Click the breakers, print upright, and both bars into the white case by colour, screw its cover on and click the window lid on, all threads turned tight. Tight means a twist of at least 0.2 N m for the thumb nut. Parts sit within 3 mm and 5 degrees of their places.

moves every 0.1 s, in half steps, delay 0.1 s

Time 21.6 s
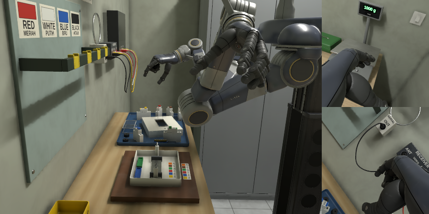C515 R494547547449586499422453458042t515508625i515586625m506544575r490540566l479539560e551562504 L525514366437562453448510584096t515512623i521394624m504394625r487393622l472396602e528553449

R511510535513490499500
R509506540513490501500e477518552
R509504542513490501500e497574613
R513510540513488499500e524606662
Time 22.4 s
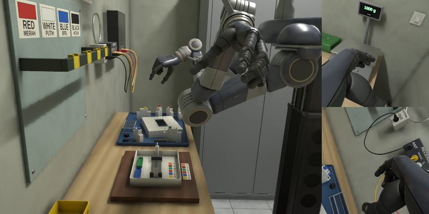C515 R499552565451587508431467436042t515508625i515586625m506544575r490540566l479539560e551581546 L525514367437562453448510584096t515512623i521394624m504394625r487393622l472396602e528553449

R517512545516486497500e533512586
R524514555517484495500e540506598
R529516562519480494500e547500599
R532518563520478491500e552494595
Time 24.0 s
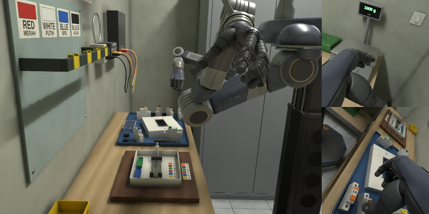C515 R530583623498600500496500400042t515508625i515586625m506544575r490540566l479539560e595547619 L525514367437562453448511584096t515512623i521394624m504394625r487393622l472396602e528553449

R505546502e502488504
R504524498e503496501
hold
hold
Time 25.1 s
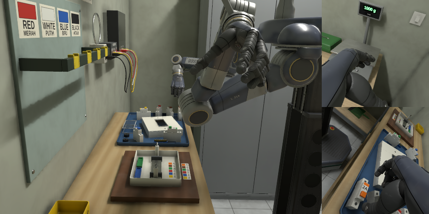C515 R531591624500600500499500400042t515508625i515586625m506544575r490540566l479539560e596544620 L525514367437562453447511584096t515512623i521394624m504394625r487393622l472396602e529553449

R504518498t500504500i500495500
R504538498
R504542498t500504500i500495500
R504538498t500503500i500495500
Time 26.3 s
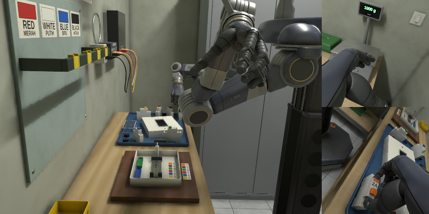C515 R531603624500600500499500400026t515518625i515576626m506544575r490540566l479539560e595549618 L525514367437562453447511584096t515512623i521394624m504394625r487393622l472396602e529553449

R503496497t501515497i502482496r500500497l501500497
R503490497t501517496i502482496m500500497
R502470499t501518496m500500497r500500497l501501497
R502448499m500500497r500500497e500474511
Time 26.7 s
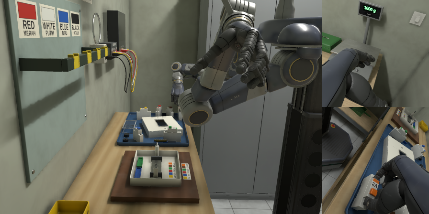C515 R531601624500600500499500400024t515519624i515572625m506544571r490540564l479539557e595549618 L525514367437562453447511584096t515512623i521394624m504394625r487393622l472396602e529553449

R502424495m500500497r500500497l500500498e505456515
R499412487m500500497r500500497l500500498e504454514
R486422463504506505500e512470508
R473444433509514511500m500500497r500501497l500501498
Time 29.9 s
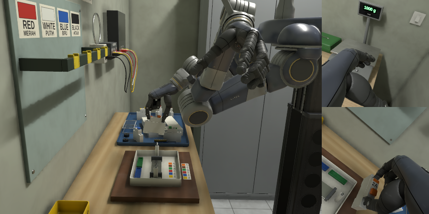C515 R498576491487599493401486490025t515519624i515573625m506545563r490543556l478542551e544572567 L525514366437562453447510584096t515512623i521394624m504394625r487393622l472396602e528553449

R507500405509518481500e457452386
R506506434508512488500e480470424
R505506465504506494500e494486461
R504502489
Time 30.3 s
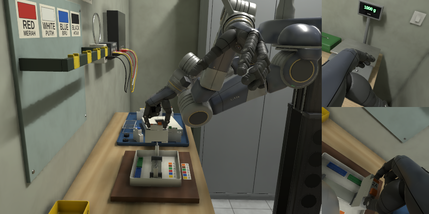C515 R499577473500600500400500502025t515519624i515573625m506545563r490543556l478542551e533562543 L525514366437562453447510584096t515512623i521394624m504394625r487393622l472396602e528553448

hold
hold
hold
Rt502517497
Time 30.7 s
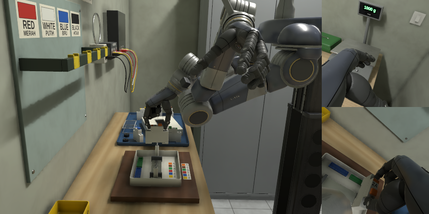C515 R499577473500600500400500502025t515519624i515573625m506545563r490543556l478542551e533561541 L525514366437562453448510584096t515512623i521394624m504394625r487393622l472396602e529553449

hold
R502498506
hold
hold
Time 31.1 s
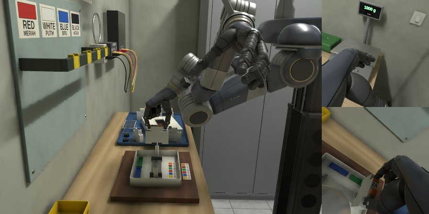C515 R499577473500600500400500502025t516519624i515572625m506545563r490543556l478542551e533562542 L525514366437562453447510584096t515512623i521394624m504394625r487393622l472396602e529553448

hold
L500516509492510491500t500496501i500504501m500504500r500504500l500503502
L494534516483520481500t500489501i500512501m500512500r500512500l500509505
L492542521476530475500i500513501m500512500r500512500
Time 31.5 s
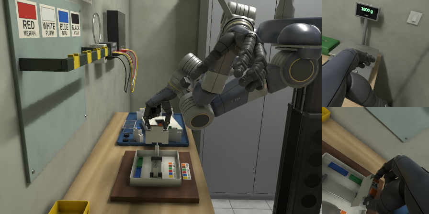C515 R499577473500600500400500502025t516519624i515572625m506545563r490543556l478542551e533562542 L525517367438563454453517586096t515510624i521397625m504396625r488396622l472397603e530555449

L491546524472536471500t500487500i500511500m500512500r500512500l501509504
L492546523470538467500t500488500i500511500m500512500r500512500l501510503
L494544520470540467500t500487500i500511500m500512500r500512500l500510502
L493540518471540469500t500489500i500511500m500512500r500512500l500507501
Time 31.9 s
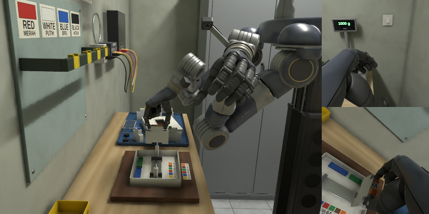C515 R499577473500600500400500502025t516519624i515572625m506545563r490543556l478542551e533562542 L522527372441568456484543589065t515494624i521414626m504413625r488412622l473411609e542573450

L493538518472540471500t500491500i500503500m500501500r500505500l500505500
L493538518474542470500t500499500i500502500m500502500r500502500
L493536518474544470500t500496500i500504500m500502500r500501500l500504500
L493536518474544470500t501485498i500511499m500507499
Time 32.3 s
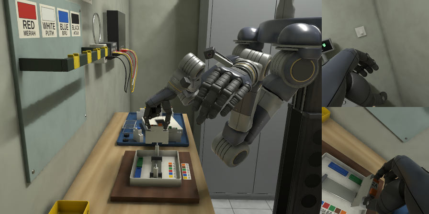C515 R499577473500600500400500502025t516519624i515572625m506545563r490543556l478542551e533562542 L520537375444573460524560576051t515485624i521420626m504419625r488420622l473418609e558585447

L493536518475544472500t500497500i500502500m500501500
L492534517475546472500t500503500i500498500m500501500r500501500
L492534517475546472500i500495500m500499500
L491536519475546474500
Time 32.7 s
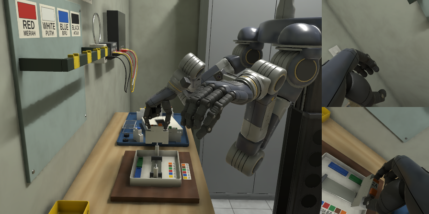C515 R499577473500600500400500502025t516519624i515572625m506545563r490543556l478542551e533562542 L518545379448577463560564549043t515481624i521424625m504422625r488421622l473420609e568591442

L491538519477548473500
L493538518477548473500
L493536518478548475500
L491538519478550475500
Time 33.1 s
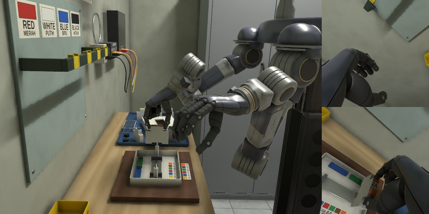C515 R499577473500600500400500502025t516519624i515572625m506545563r490543556l478542551e533562542 L516554383452581467584554511046t515484624i521423625m504422625r488422622l473420609e571591438

L492542521478550475500
L490546522479550476500
L490548522482548477500
L492542521486540482500
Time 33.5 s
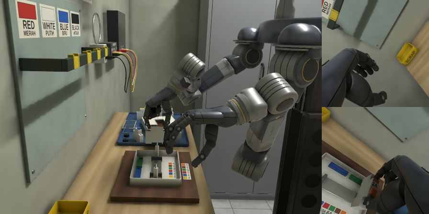C515 R499577473500600500400500502025t516519624i515572625m506545563r490543556l478542551e533562542 L514565387456585471588536470046t515484624i521423625m504422625r488422622l473420609e570590434

L495532518488528488500
L498518510495514493500
L502504504499504498500
hold
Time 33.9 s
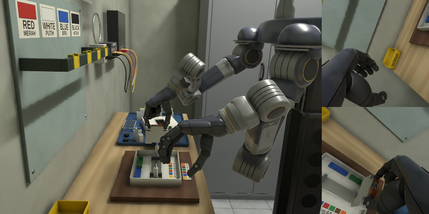C515 R499577473500600500400500502025t516519624i515572625m506545563r490543556l478542551e533562542 L513571390458587473584526452046t515484624i521423625m504422625r488422622l473420609e570590433

hold
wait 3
L504496505
hold
hold
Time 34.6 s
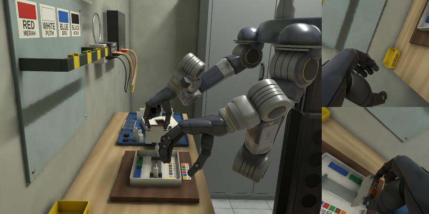C515 R499577473500600500400500502025t516519624i515572625m506545563r490543556l478542551e533562542 L513570390458586473584526452046t515484624i521423625m504422625r488422622l473420609e570590432

hold
R503526503
R503550503502498499500t500517497i502483496
R502556504
R502552504
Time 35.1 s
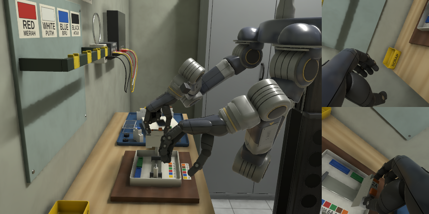C515 R499583473500600501400500501025t516519624i515572625m506545563r490543556l478542551e535565543 L513570390458586473584526453046t515484624i521423625m504422625r488422622l473420609e570590433

R503542503
R503532503e507510510
R502524504
R501518506
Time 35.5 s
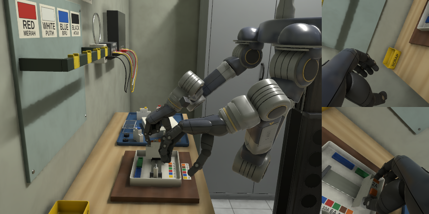C515 R499593473500600501400500501025t515519624i515572625m506545563r490543556l478542551e538569545 L513570390458586473584526452046t515484624i521423625m504422625r488422622l473420609e570591432

R502512506
R502508504
R503510503
R503516503
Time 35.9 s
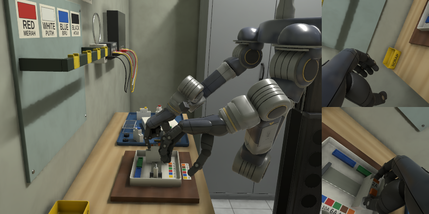C515 R499596474500600501400500501025t515519624i515572625m506545563r490543556l478542551e539570547 L513570390458586473584526452046t515484624i521423625m504422625r488422622l473420609e570591432

R503520503
R502528504
R502534504
R502534504
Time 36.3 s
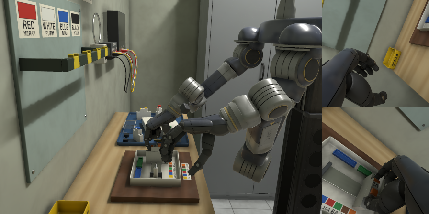C515 R499598474499600500400499501025t515519624i515572625m506545563r490543556l478542551e540571547 L513570390457586473584526453046t515484624i521423625m504422625r488422622l473420609e570590433

R503536503
R503534503
R503522503
R504510505
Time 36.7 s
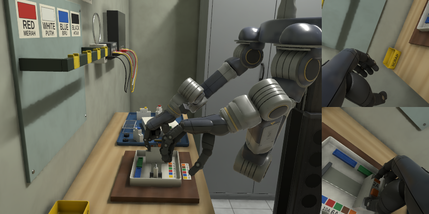C515 R499598474500600500400500501025t514518624i515571624m506545563r490543556l478542551e540571547 L513570390457586473584526452046t515484624i521423625m504422625r488422622l473420609e570591433

R503498503
R505488502
R505488502
hold
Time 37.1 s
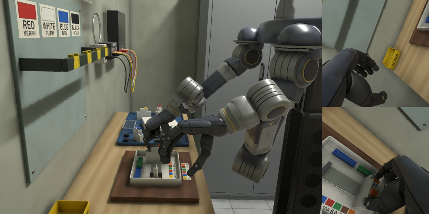C515 R499597474501600501400501501025t515518624i515572625m506545563r490543556l478542551e540571546 L513571390458587473584526452046t515484624i521423625m504422625r488422622l473420609e570591432

hold
hold
R503494503t501513498i502486498
R502492504t500504499i500495499
R502472506t500499500i500501500
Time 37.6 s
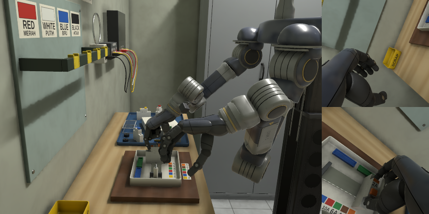C515 R499597474500600501400500501025t515519625i515573625m506545563r490543556l478542551e540571547 L513570390458586473584526453046t515484624i521423625m504422625r488422622l473420609e570591432

R504448514498502501500t500498500i500502500e484480503
R509438540494506507500t500497500i500503500e491490526
R511446571489514516500t500490500i500511500m500499505r500499502l500499501e509512551
R515470594487518521500t500490500i500511500m500498507r500498506l501498505e535534572
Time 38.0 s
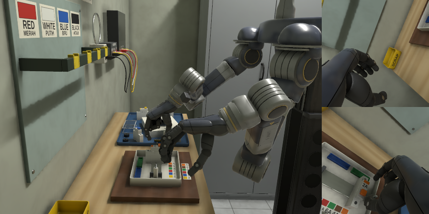C515 R500587478498600499400498503028t515517625i515575625m506545563r490543556l478542551e538569549 L513570390458586473584526453046t515484624i521423625m504422625r488422622l473420609e570590433

R518492606486520523500t500493500m500498508r500498504l500498504e561548585
R518502608484522524500m500500506r500499507l501498506e582554584
R519504603487522525500m500501504r500499505e599552577
R517504595489522524500r500499505l501499504e604544564
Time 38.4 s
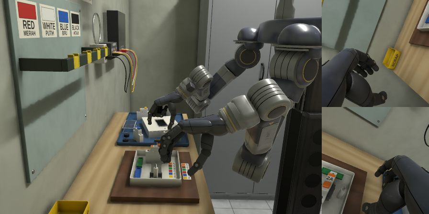C515 R502583500479597489404481520041t515508625i515585625m506543571r490541561l478540556e551579566 L513570390458586473584526452046t515484624i521423625m504422625r488422622l473420609e570591432

R517504589490522522500r500500502e604532555
R514502592494524520500m500500501r500500501l500500501e585506566
R513502601496526521500e567480584
R516506608497528514500e561472580
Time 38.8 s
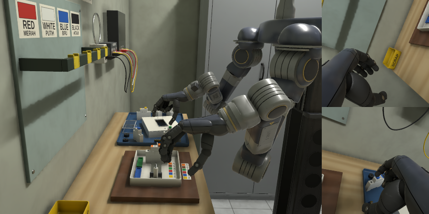C515 R505584520460591487413467537042t515507625i515585625m506544574r490540566l479539559e573585581 L513570390458586473584526453046t515484624i521423625m504422625r488422622l473420609e570590432

R517506610500530504500e556472563
R516504607503532501500e549472548
R515504605503532501500
R513504606504532498500 L502500499
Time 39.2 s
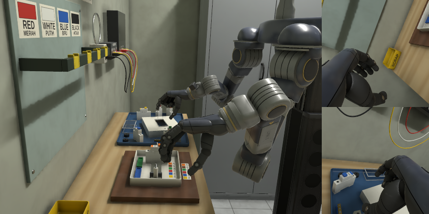C515 R507584544451587497427461556042t515507625i515585625m506544574r490540566l479539559e586578596 L513570390458586473584526452046t515484624i521423625m504422625r488422622l473420609e570590432

R514502607504532498500
R513502606502530495500
R513500606502530488500
R510500604498530481500e520492506
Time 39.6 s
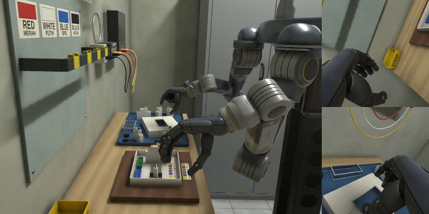C515 R510585568454588510441461571042t515507625i515585625m506544574r490540566l479539559e598573603 L513570390458586473584526452046t515484624i521423625m504422625r488422622l473420609e570590433

R508500603494528476500e508492508
R508500603491526475500e500492509
R510500603490526476500e495486513
R510500603487524475500e490480517
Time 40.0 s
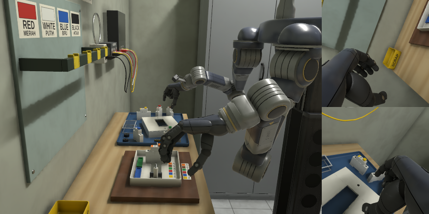C515 R513586592472595514452474584042t515507625i515585625m506544574r490540566l479539559e601571604 L513570390458586473584526452046t515484624i521423625m504422625r488422622l473420609e570591432

R509500605486522473500e488476523
R509504607485520476500e490474522
R510510604485520480500e494474520
R509518581488516488500e494490507
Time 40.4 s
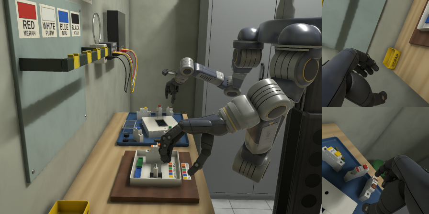C515 R515587615493600506464492593042t515507625i515585625m506544574r490540566l479539559e599566609 L513570390458586473584526452046t515484624i521423625m504422625r488422622l473420609e570591432

R505526548495508493500e498508494
R503522518498504496500e499510492
hold
R502500499
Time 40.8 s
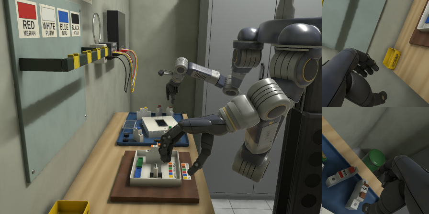C515 R517592627500600499472501596042t515507625i515585625m506544574r490540566l479539559e599566609 L513570390458586473584526452046t515484624i521423625m504422625r488422622l473420609e570590432

hold
hold
hold
R501498497
R500498496
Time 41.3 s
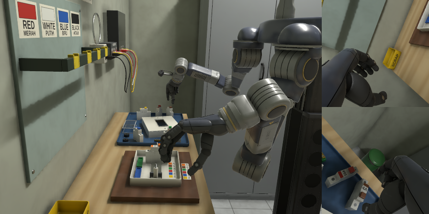C515 R517592627500600500472500596042t515507625i515585625m506544574r490540566l479539559e599566609 L513570390458586473584526452046t515484624i521423625m504422625r488422622l473420609e570590433

hold
hold
R504502498i500499500
R504518498t500504500i500495500
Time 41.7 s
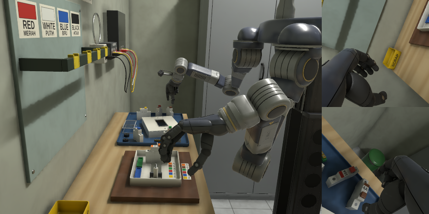C515 R517592627500600500472500596042t515507625i515585625m506544574r490540566l479539559e599566609 L513570390458586473584526452046t515484624i521423625m504422625r488422622l473420609e570590433

R502536499
R500542500i500495500
R501538497t500503500i500495500
R502526499t500503500i500495500
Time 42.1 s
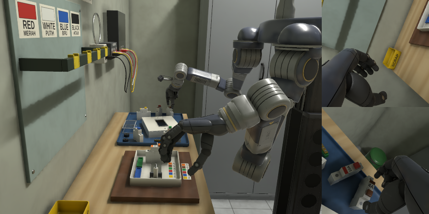C515 R517600627500600500472500596036t515511625i515580625m506544574r490540566l479539559e600569606 L513570390458586473584526452046t515484624i521423625m504422625r488422622l473420609e570590433

R502516499t500503500i500495500
Rt500504500i500495500
R502502499t500504500i500495500
Rt500504500i500498500
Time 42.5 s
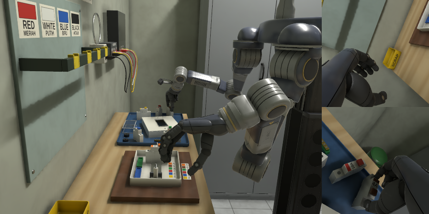C515 R517603627500600500472500596029t515515625i515574625m506544574r490540566l479539559e601571604 L513570390458586473584526452046t515484624i521423625m504422625r488422622l473420609e570590433

Rt500504500i500501500
Ri500496499
R502498499t501509499i501488498m500500498r500500498l500501498
R502496499t501515497i502482496m500500497r500500497l501500497
R502490499t501517497i502482496m500500497l501501497e500492509
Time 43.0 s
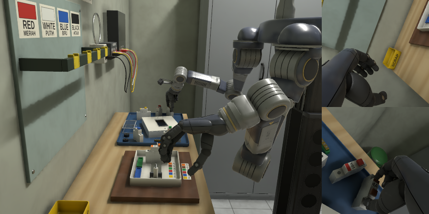C515 R517603627500600500472500596026t515518625i515572625m506544573r490540565l478539558e601571604 L513570390458586473584526452046t515484624i521423625m504422625r488422622l473420609e570590433

R502472499t501518496i502482496m500500497r500500497l501501497
R502450499m500500497r500500497
R501428497m500500497l500500498
R502416490m500500497r500500497l500500498e479466527
